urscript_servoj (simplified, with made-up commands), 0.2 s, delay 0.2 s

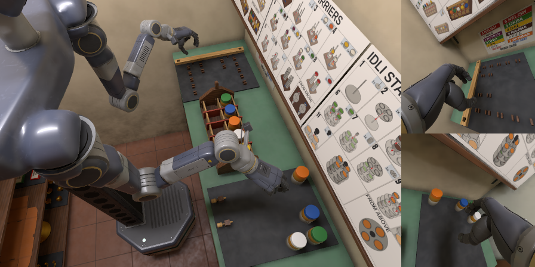R joints -17 18 18 100 -28 -78 29, 534 -260 189, 12 -7 -99, 82 -56 14, 58, tips 15 10 124, 23 83 126, 6 84 125, -10 40 66, -21 39 60. L joints 19 6 29 110 18 -68 -19, 425 457 191, 26 5 -96, -84 -47 -25, 45, tips 15 -17 124, 24 -77 125, 6 -77 125, -10 -41 66, -22 -39 59. Torso joints 753. Base. Camera 308 -485 944, 6 52 -85, 97 -22 -6
right: servoj([-0.3028, 0.3164, 0.3074, 1.7505, -0.4951, -1.3627, 0.5037])
right: rq_move(101)
right: set_thumb([0.015, 0.010, 0.124])
right: set_index([0.023, 0.083, 0.126])
right: set_middle([0.006, 0.084, 0.125])
right: set_ring([-0.010, 0.040, 0.066])
right: set_little([-0.021, 0.039, 0.060])
left: servoj([0.3329, 0.1094, 0.5146, 1.9250, 0.3189, -1.1910, -0.3280])
left: rq_move(135)
left: set_thumb([0.015, -0.017, 0.124])
left: set_index([0.024, -0.077, 0.125])
left: set_middle([0.006, -0.077, 0.125])
left: set_ring([-0.010, -0.041, 0.066])
left: set_little([-0.022, -0.039, 0.059])
set_torso([0.753])
set_base([0.000, 0.000, 0.0000])

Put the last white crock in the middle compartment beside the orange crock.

right: servoj([-0.1022, 0.4248, 0.3944, 1.5768, -0.4367, -1.2213, 0.3480])
right: rq_move(102)
right: set_thumb([0.016, 0.010, 0.124])
right: set_little([-0.021, 0.039, 0.059])
left: set_ring([-0.010, -0.041, 0.067])
left: set_little([-0.022, -0.039, 0.060])
set_base([0.000, 0.000, -0.0001])
